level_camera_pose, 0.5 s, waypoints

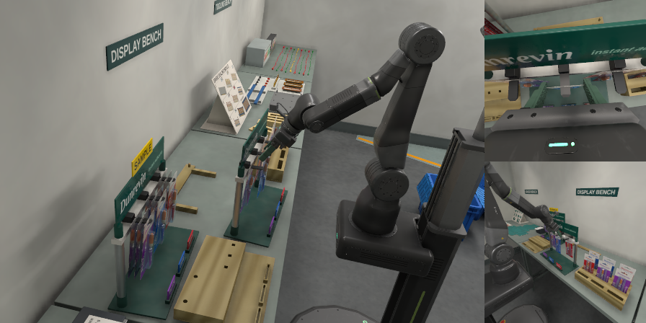R 145 633 1273, -52 84 14, 27 0 96, 71. Base. Camera 880, 5 47 88, 99 -10 0
R536658568448584514527500596071 B500500500

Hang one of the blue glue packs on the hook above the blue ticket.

R531659570448584514527500596091
